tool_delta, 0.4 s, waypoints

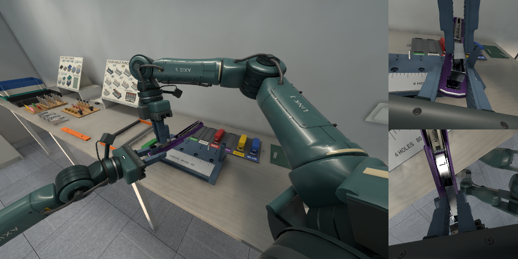R -106 258 333, 13 96 -24, 69 -27 -67, 12. L -117 299 317, 70 20 69, 70 -1 -71, 34. Base. Camera 1344, 0 55 83, 100 0 0

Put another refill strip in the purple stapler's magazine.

R500496502511500501495 L500500500500501500486 B500500500
